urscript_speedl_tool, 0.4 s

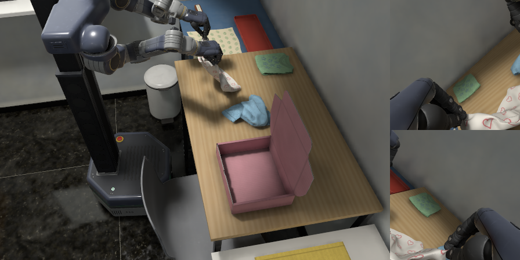R 68 917 1111, 30 95 12, 87 -32 37, 0, tips 13 41 125, 24 48 125, 7 52 126, -10 43 56, -22 42 51. L 31 931 1303, 31 95 0, -95 31 0, 0, tips 15 -46 125, 25 -49 125, 6 -45 125, -10 -43 56, -22 -41 51. Base. Camera 1996, -1 78 63, 100 1 0

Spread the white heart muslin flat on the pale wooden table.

speedl(in_tool([0.017, 0.070, -0.092, -0.24, -0.02, 0.05]), a=5) # right
rq_move(255) # right
set_thumb([0.000, 0.000, 0.000]) # right
set_index([0.000, 0.000, 0.000]) # right
set_middle([0.000, 0.000, 0.000]) # right
set_ring([0.000, 0.000, 0.000]) # right
set_little([0.000, 0.000, 0.000]) # right
speedl(in_tool([-0.048, -0.065, -0.110, 0.24, 0.00, 0.00]), a=5) # left
rq_move(255) # left
set_thumb([0.000, 0.000, 0.000]) # left
set_index([0.000, 0.000, 0.000]) # left
set_middle([0.000, 0.000, 0.000]) # left
set_ring([0.000, 0.000, 0.000]) # left
set_little([0.000, 0.000, 0.000]) # left
set_base([0.000, 0.000, 0.000])
